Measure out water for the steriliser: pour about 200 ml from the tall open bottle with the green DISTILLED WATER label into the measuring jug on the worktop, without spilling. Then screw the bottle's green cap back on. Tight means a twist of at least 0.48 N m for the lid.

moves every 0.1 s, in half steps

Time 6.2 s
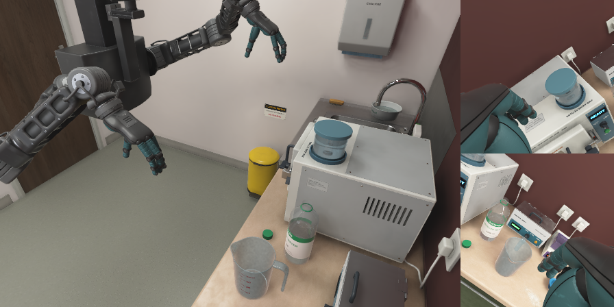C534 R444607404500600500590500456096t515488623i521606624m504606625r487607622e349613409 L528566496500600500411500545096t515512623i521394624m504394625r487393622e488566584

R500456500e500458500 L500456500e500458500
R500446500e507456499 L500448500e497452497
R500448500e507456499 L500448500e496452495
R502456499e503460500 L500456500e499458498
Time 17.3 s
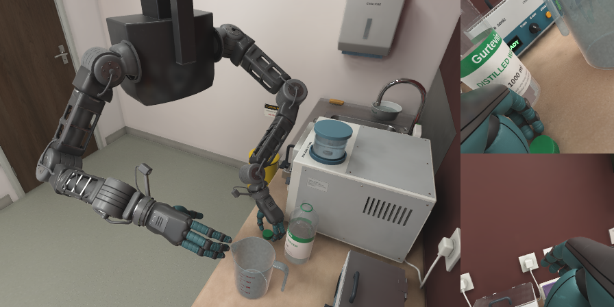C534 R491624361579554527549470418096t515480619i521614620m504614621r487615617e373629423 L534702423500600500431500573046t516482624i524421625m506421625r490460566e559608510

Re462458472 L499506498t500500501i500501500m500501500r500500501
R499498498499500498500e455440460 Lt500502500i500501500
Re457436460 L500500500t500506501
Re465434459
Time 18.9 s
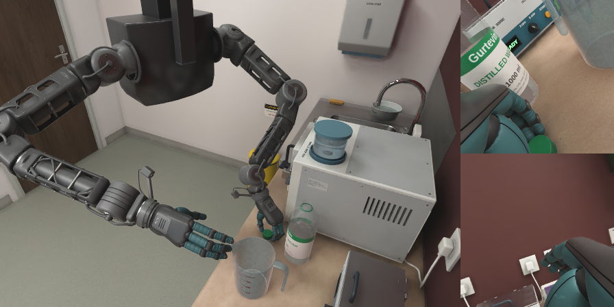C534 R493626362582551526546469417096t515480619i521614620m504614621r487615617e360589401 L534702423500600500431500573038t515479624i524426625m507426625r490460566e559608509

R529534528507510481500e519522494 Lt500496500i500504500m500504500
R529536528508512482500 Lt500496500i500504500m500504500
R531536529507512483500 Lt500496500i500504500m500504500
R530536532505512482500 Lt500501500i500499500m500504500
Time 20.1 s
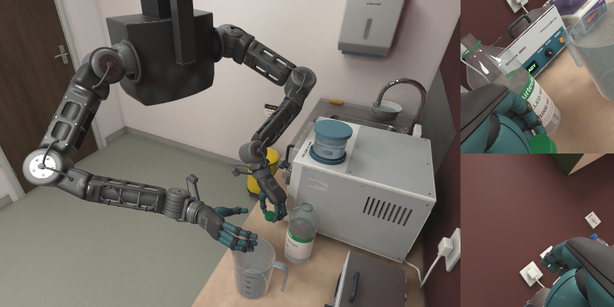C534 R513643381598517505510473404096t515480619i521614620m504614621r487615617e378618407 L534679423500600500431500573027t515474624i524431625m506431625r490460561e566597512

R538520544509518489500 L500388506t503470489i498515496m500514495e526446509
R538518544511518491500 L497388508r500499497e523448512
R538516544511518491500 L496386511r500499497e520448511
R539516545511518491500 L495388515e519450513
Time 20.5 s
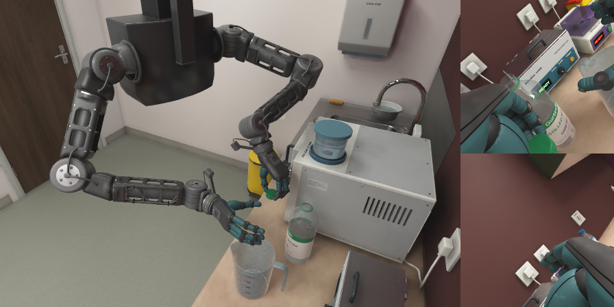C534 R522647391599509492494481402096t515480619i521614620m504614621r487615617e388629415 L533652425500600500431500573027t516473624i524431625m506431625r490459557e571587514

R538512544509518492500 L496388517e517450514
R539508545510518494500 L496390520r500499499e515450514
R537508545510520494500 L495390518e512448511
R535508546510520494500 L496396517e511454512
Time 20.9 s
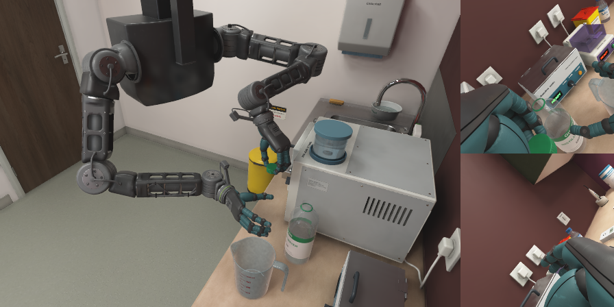C534 R530649400598505479479489403096t515480619i521614620m504614621r487615617e399638424 L532629429500600500431500573027t516473624i524431625m506431625r490458556e575576517

R532506543512518495500 L496416514e505460506
R531502542512518495500 L498442510
R527502537510518496500 L498470504
R523500533509514498500e543510534
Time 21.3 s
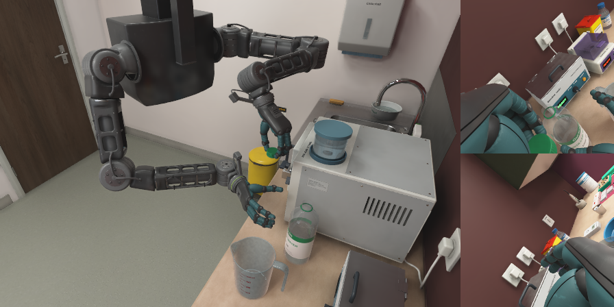C534 R536649408594504467467497406096t515480619i521614620m504614621r487615617e410643434 L532619431500600500431500573027t516473624i524431625m506431625r490458556e576570518

R517500522506510498500e533502516 L500500500
R512500514504506499500e525498505
R507500508502504499500e514500501
Re504500499
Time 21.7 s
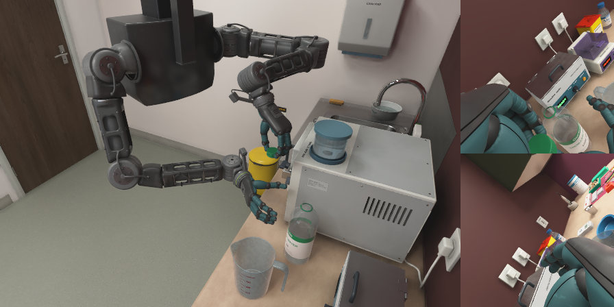C534 R538649410593504463463500407096t515480619i521614620m504614621r487615617e416643437 L532619431500600500431500573027t516473624i524431625m506431625r490458556e576570518

hold
hold
R520520493
R541544486
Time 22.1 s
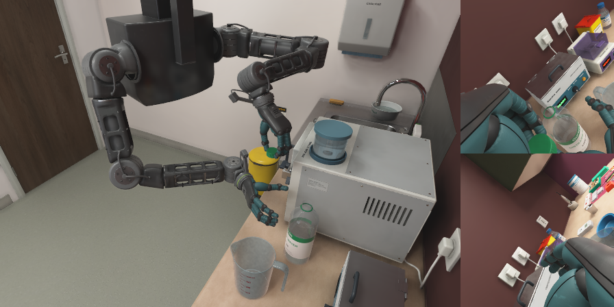C534 R541652409593504463463500407096t515480619i521614620m504614621r487615617e417643437 L532619431500600500431500573027t516473624i524431625m506431625r490458556e576570518

R556564483
R557576480t500502502i500498501m500499501r500497502
R550582481t500507502i500495502m500498500e571484512
R541578483t500504502i500495503m500495503r500496503e570480513
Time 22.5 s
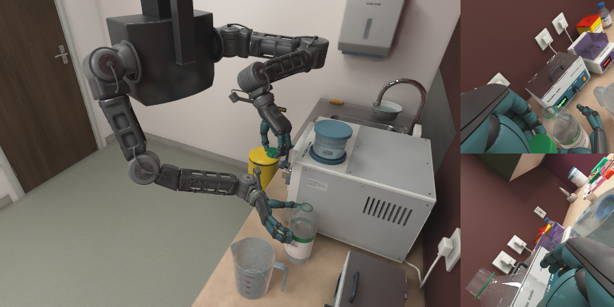C534 R552667405593503463463500407096t515484620i521611621m504613621r487612619e431641440 L532619431500600500431500573027t516473624i524431625m506431625r490458556e576570518

R531566486501500502500t500505503i500495503m500495503r500495503e560480514 Li497516495r500499500
R525554492t500501502i500496503r500494503e555480511
R520542493t500503502i500494502m500495502r500494501e549478505
R516532494t500506502i500494502m500495501r500494500e544478502
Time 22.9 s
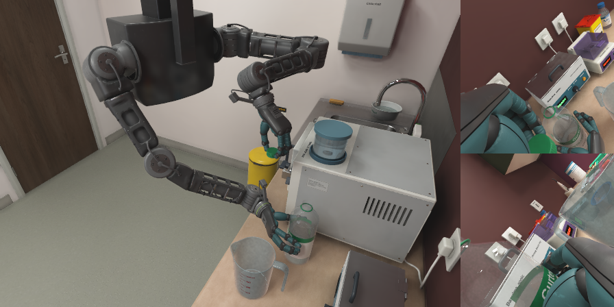C534 R557678403593504463463500407096t515487623i521603625m504607625r488605622e443637442 L532619431500600500431500573027t516473624i523431625m506431625r490457556e576570518

R509518495t500506502i500494501m500495501r500495500e525486502
Ri500502499m500494500r500494500e508494501
Rt500498499m500495500r500494500
Rm500495500r500495500
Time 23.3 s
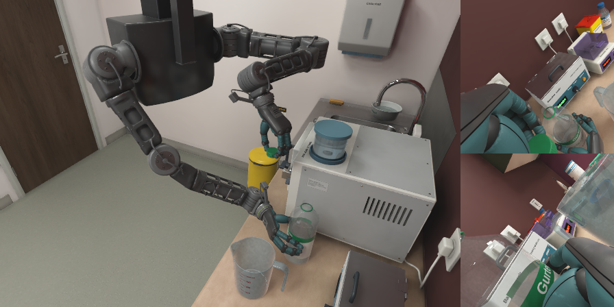C534 R558679403593504463463500407095t516489623i521599626m504600625r488598621e446635442 L532619431500600500431500573027t516473624i523431625m506431625r490457556e576570518

Rm500495500r500494500
Ri500504499m500495500r500494500
Rm500495500r500494500
Rm500495500r500494500
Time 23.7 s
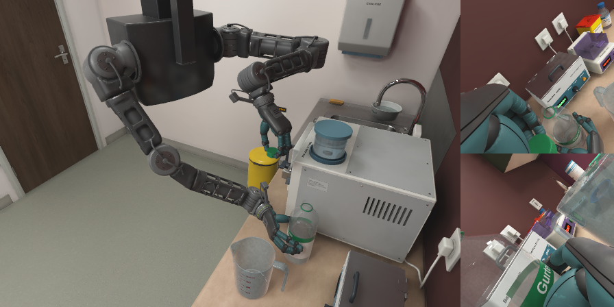C534 R558679403593504463463500407096t515488623i521603625m504594625r488591621e446635442 L532619431500600500431500573027t516473624i523431625m506431625r490457556e576570518

Rm500495500r500494500
Rm500495500r500500501
Rm500495500r500501500
Rm500495500
R501500502t500514503i500496501m500498500
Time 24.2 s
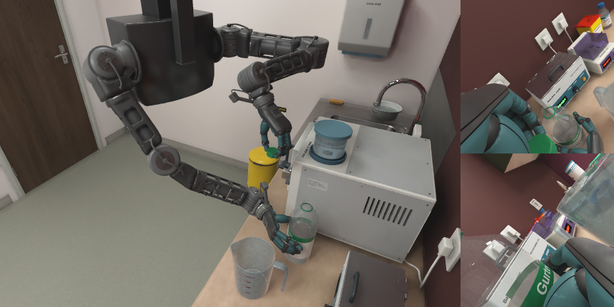C534 R557679403593504463463500407094t515488623i521603625m504589625r488591622e446635442 L532619431500600500431500573027t516473624i523431625m506431625r490457556e576570518

R503500503t500528504i500489503m500494500
Rt501539502i500482503m500491499
Rt501534500i500484502m500487498r500497500
Rm500484498r500491500
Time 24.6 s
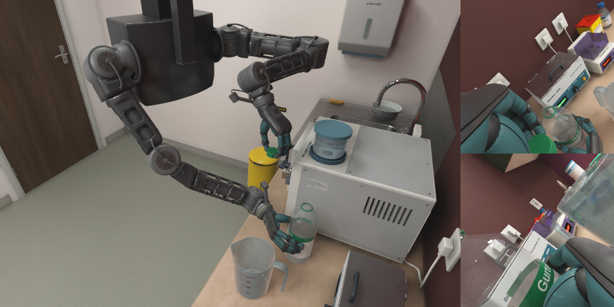C534 R558679404593504463463500407076t516501626i521594627m504590625r488592621e447635442 L532619431500600500431500573027t516473624i523431625m506431625r490457556e576570518

hold
R499488498503500497500i500492501r500496500 Lt502471489
R499466498505502493500r500499500e482502473
R497454497509504486500e483498465
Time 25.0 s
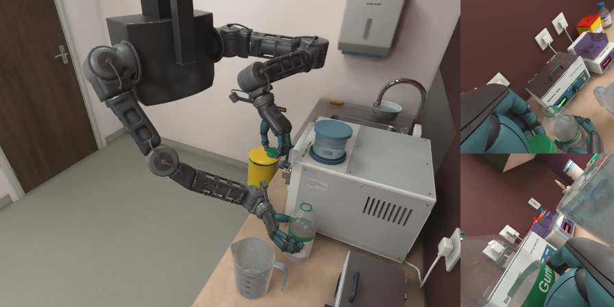C534 R557677403593504463462502407073t513502625i520591627m503589625r487590621e445635440 L532619431500600500431500573027t515473624i523431625m506431625r490457556e576570518

R500456494516504478500t504529499r501497501e488494468
R496468495522506473500e491496481
R495474497525506470500i500493501r501494500e492500491 L500500500
R495476497525506470500r500492500e490504498
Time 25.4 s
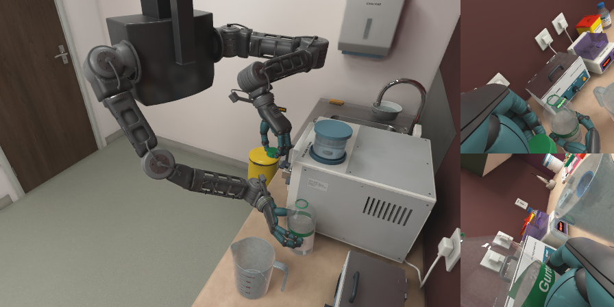C534 R556670403591495459461518410073t513502625i520591627m503589625r487590622e443635436 L532619431500600500431500573027t515473624i523431625m506431625r490457556e576570518

R496480495525506470500e490506501
R496482495525506470500t505528499i500492501r500495500e491506502
R495488497525506470500e493504504
R495490497525506470500e494504505
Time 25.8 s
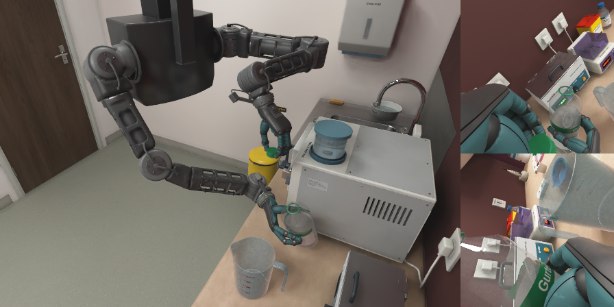C534 R555666402586483453464545418073t514503626i520592627m503589625r487590622e441636436 L532619431500600500431500573027t515473624i523431625m506431625r490457556e576570518

R495490497525506470500e494504505
R497490497525508470500e492504507
R497490497526508472500e494506505
R497490497528506471500e493506504
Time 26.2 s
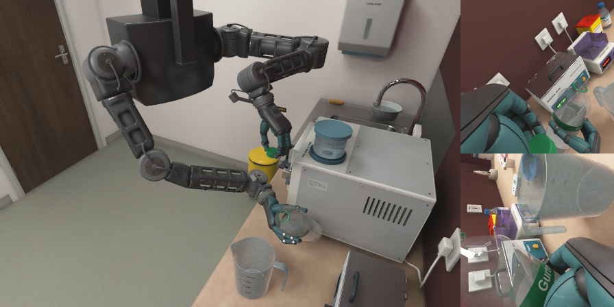C534 R553665401579475445472565430073t514503626i520592627m503589625r487590622e440637438 L532619431500600500431500573027t515473624i523431625m506431625r490457556e576570518

R495490497525506470500e491504505
R496490495525506470500e493504504
R496490498525506470500
R497490497525506470500
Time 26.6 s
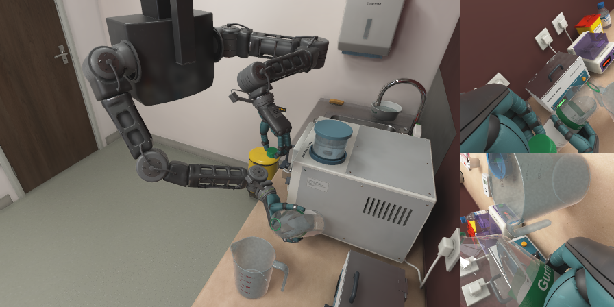C534 R552663400571470436484581444073t515503626i520592627m503589625r487590622e438638439 L532619431500600500431500573027t515473624i523431625m506431625r490457556e576570518

R496490495523506472500
R497490497520506477500
R499492498514504485500
R500496500508502491500t501531498i500488502m501488499
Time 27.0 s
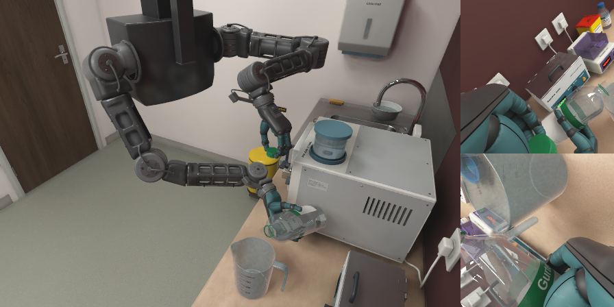C534 R550662399564469430496590456073t516503626i520593627m503589625r487590622e437639440 L532619431500600500431500573027t515473624i523431625m506431625r490457556e576570518

hold
hold
hold
hold
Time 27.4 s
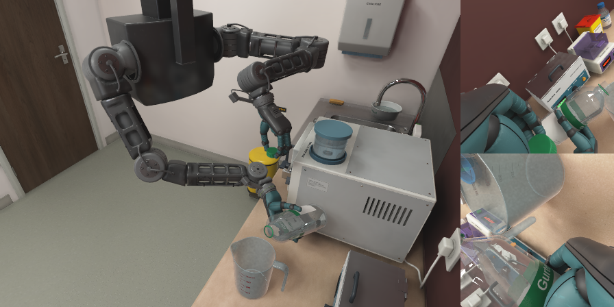C534 R550662399563468429497590457074t514503626i521596627m504590625r487590622e436639440 L532619431500600500431500573027t515473624i523431625m506431625r490457556e576570518

hold
R502496496
hold
R502496496502500499500
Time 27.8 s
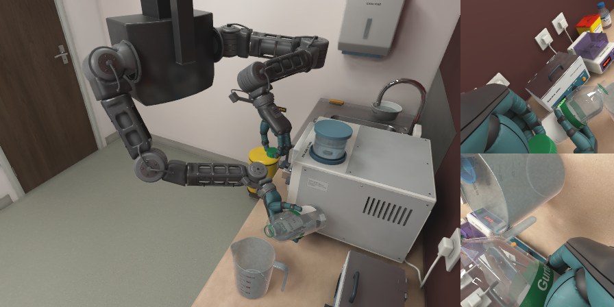C534 R550662399563468429497590457074t513503626i521595627m504590625r487590622e436639440 L532619431500600500431500573027t515473624i523431625m506431625r490457556e576570518

hold
hold
R502496499
hold
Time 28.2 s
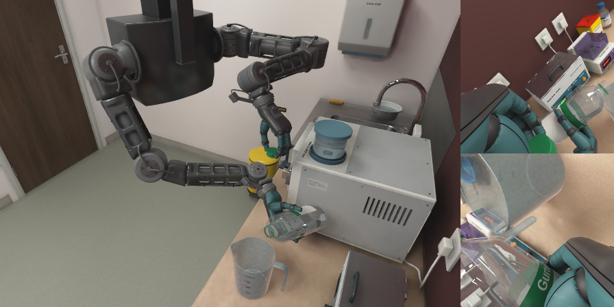C534 R550661399563468429497590457074t513503626i521595627m504590625r487590622e436639440 L532619431500600500431500573027t515473624i523431625m506431625r490457556e576570518

hold
Lt501471489i499516495m499514494
hold
hold
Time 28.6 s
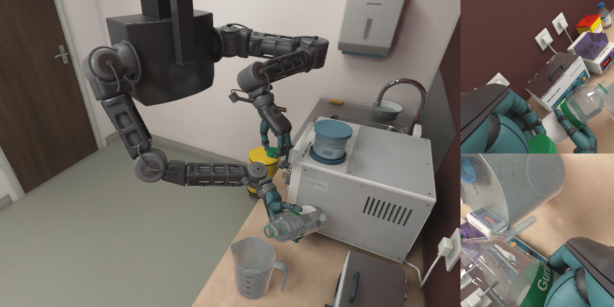C534 R550661399563468429497590457074t513503626i521595627m504590625r487590622e436639440 L532619431500600500431500573027t514473624i524431625m506431624r490457556e576570518

hold
hold
hold
hold
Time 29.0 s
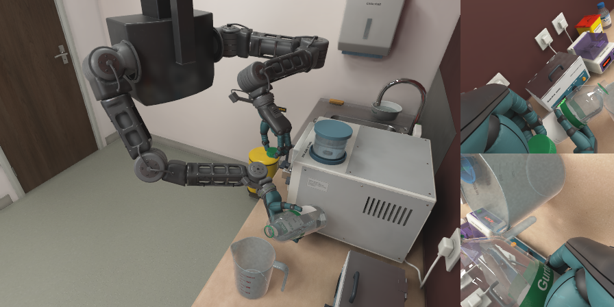C534 R550661399563468429497590457074t513503626i521595627m504590625r487590622e436639440 L532619431500600500431500573027t514473624i524431625m506431624r490457556e576570518

Lt504471490
hold
hold
hold
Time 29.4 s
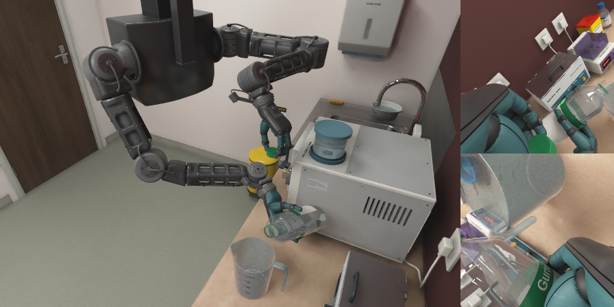C534 R550661399563468429497590457074t513503626i521595627m504590625r487590622e436639440 L532619431500600500431500573027t514473624i524432625m506431624r490457556e576570518

hold
hold
hold
hold
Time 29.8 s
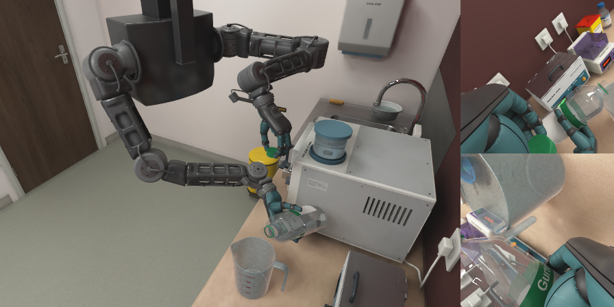C534 R550661399563468429497590457074t513503626i521595627m504590625r487590622e436639440 L532619431500600500431500573027t514473624i524432625m506432624r490457556e576570518

hold
hold
hold
Lt505471489
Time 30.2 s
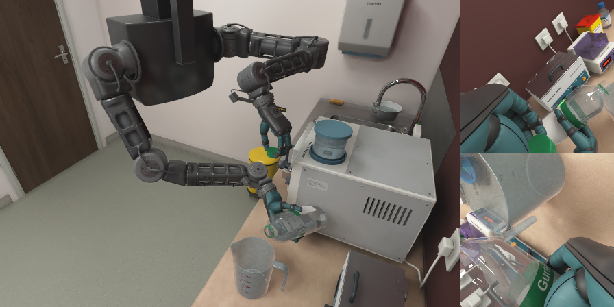C534 R550661399563468429497590457074t513503626i521595627m504590625r487590622e436639440 L532619431500600500431500573027t514473624i524432625m506432624r490457556e576570518

hold
hold
hold
hold
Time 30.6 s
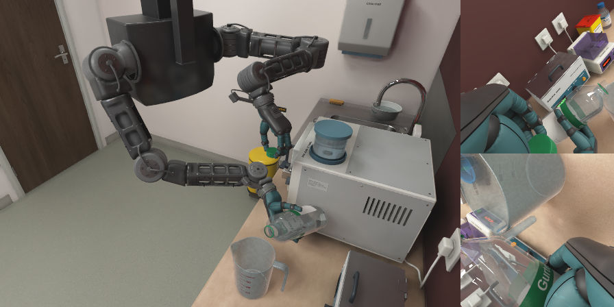C534 R550661399563468429497590457074t513503626i521595627m504590625r487590622e436639440 L532619431500600500431500573027t516473624i524431625m506432624r490457556e576570518

hold
hold
hold
hold
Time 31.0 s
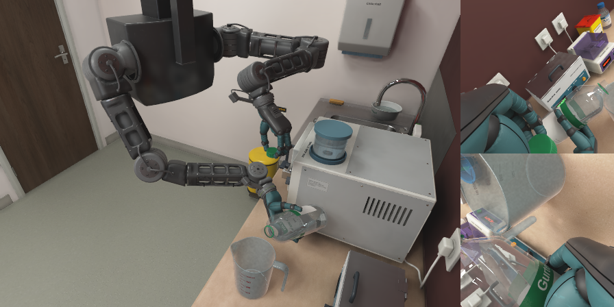C534 R550661399563468429497590457074t513503626i521595627m504590625r487590622e436639440 L532619431500600500431500573027t516473624i525431625m506432624r490457556e576570518

hold
hold
hold
Lt502471489i497516495m500513495
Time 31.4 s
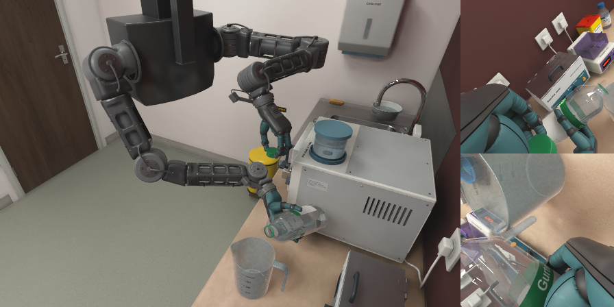C534 R550661399563468429497590457074t513503626i521595627m504590625r487590622e436639440 L532619431500600500431500573027t516473624i525431625m506432624r490457556e576570518

hold
hold
hold
hold
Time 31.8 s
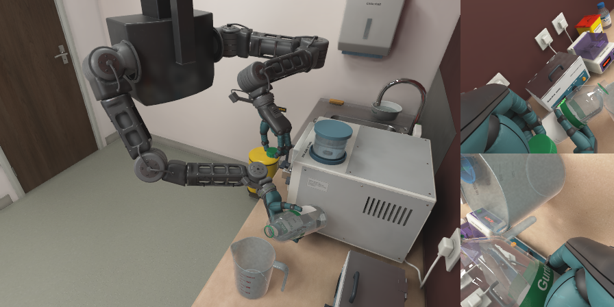C534 R550661399563468429497590457074t513503626i521595627m504590625r487590622e436639440 L532619431500600500431500573027t516473624i524431625m506432624r490457556e576570518

hold
hold
hold
hold
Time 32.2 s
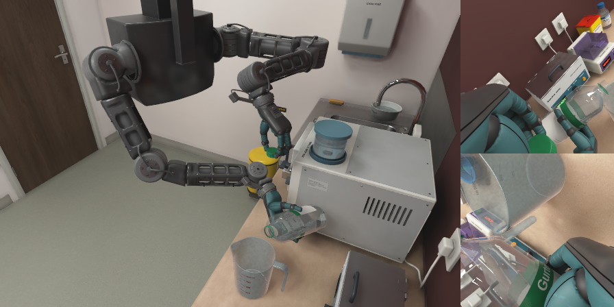C534 R550661399563468429497590457074t513503626i521595627m504590625r487590622e436639440 L532619431500600500431500573027t516473624i524431625m506432624r490457556e576570518

hold
hold
hold
hold
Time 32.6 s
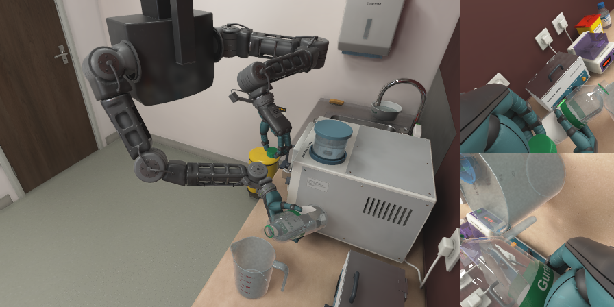C534 R550661399563468429497590457074t513503626i521595627m504590625r487590622e436639440 L532619431500600500431500573027t516473624i524431625m506432624r490457556e576570518

hold
Lt501471489
hold
R503494500503500495500
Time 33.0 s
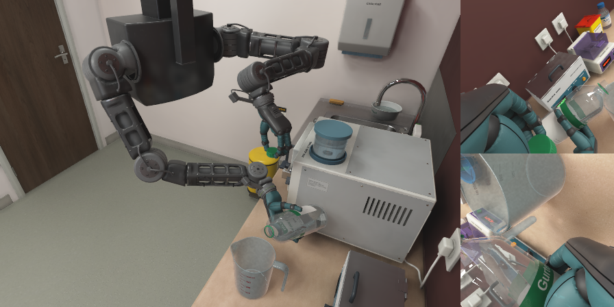C534 R550661399563468429497590457074t513503626i521595627m504590625r487590622e436639440 L532619431500600500431500573027t515473624i524431625m506432624r490457556e576570518

R503488500508500488500
R506484500513500481500e495500494
R504484499514500480500
R503484500513500481500
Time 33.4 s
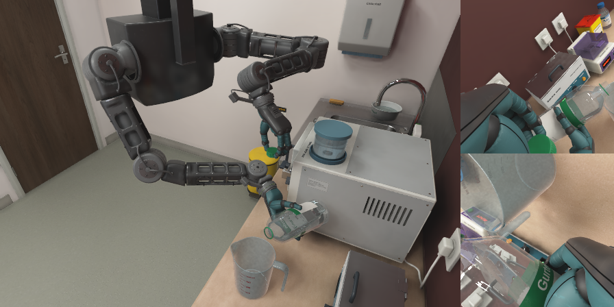C534 R551659399559467427507593464074t513503626i521595627m504590625r487590622e436639440 L532619431500600500431500573027t514473624i524431625m506432624r490457556e576570518

R502484499511500482500
R502488499508500488500
R500494497
hold
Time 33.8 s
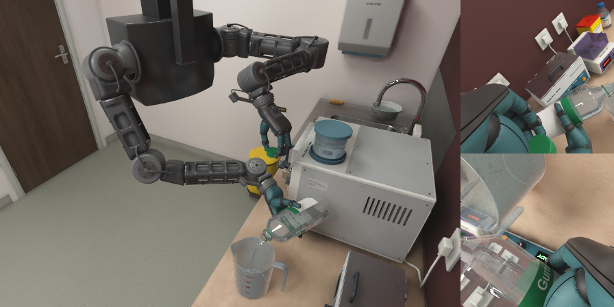C534 R551657399556466425515594469074t515503626i520596627m504590625r487590622e435640440 L532619431500600500431500573027t514473624i524431625m506432624r490457556e576570518

hold
hold
hold
R502496499
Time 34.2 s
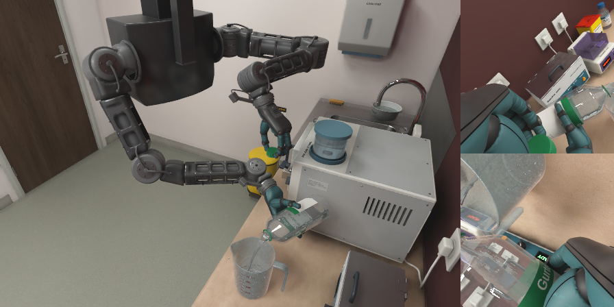C534 R551657399557466425515594469074t515503626i520596627m504590625r487590622e434640440 L532619431500600500431500573027t514473624i524431625m506432624r490457556e576570518

hold
hold
hold
hold
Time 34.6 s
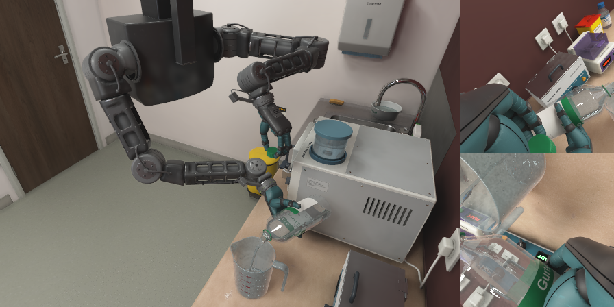C534 R551657399557466425515594469074t515503626i520596627m504590625r487590622e434640440 L532619431500600500431500573027t514473624i524431625m506432624r490457556e576570518

hold
hold
hold
hold
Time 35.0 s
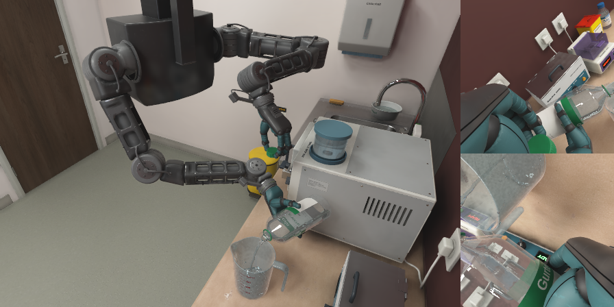C534 R551657399557466425515594469074t515503626i520596627m504590625r487590622e434640440 L532619431500600500431500573027t514473624i524431625m506432624r490457556e576570518

hold
hold
hold
Lt504471489m501513495
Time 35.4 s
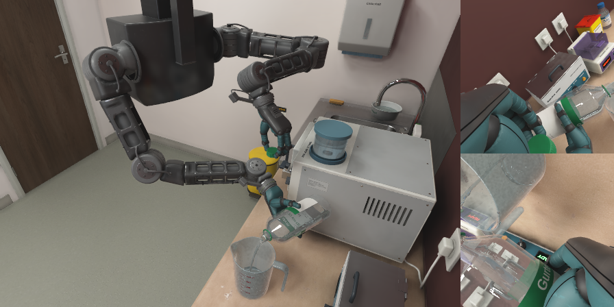C534 R551657399557466425515594469074t515503626i520596627m504590625r487590622e434640440 L532619431500600500431500573027t514473624i524431625m506432624r490457556e576570518

hold
hold
hold
hold
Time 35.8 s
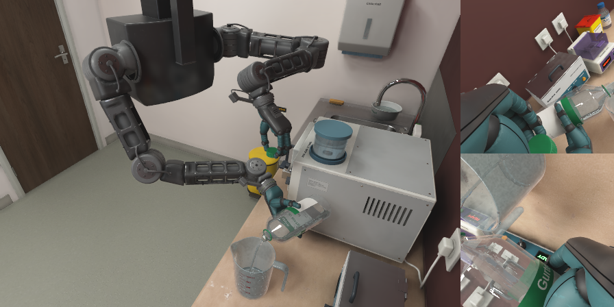C534 R551657399557466425515594469074t515503626i520596627m504590625r487590622e434640440 L532619431500600500431500573027t515474624i524431625m507432624r490457556e576570518

hold
hold
R502496499502500496500
R502492499505500493500
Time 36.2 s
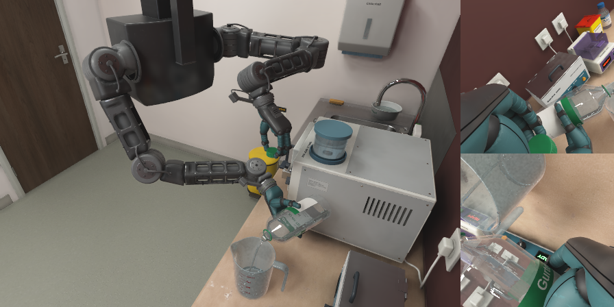C534 R551657399557466425515594469074t515503626i520596627m504590625r487590622e434640440 L532619431500600500431500573027t515474624i524431625m507432624r490457556e576570518

R502492499505500493500
R502494499503500495500
R500494497503500495500
hold
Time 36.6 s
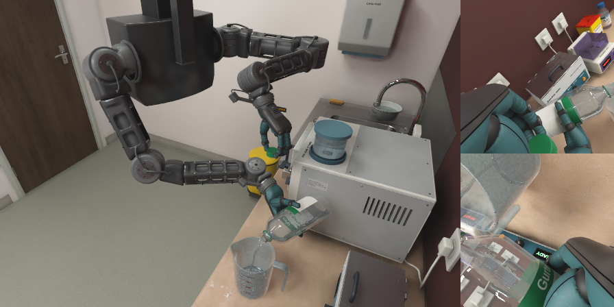C534 R551656399555466424520594472074t515503626i520596627m504590625r487590622e434640440 L532619431500600500431500573027t515474624i524431625m507432624r490457556e576570518

R500494500502500496500
R500496500
R502502499497500505500
R502510499490500516500
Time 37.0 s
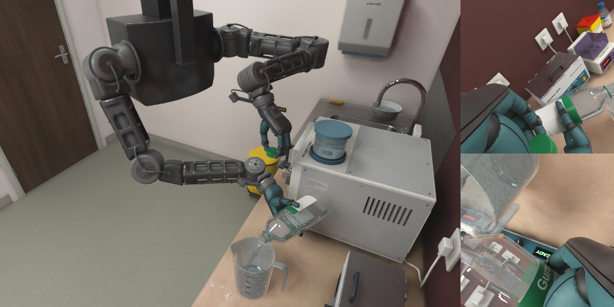C534 R550656399555466424520594472074t516503626i520596627m504589625r487590622e434640440 L532619431500600500431500573027t515474624i524431625m507432624r490457556e576570518

R503514500486500523500e512494495
R502514499484500524500e513492494
R499516496483500526500e512494495
R497516497484500524500e509496498
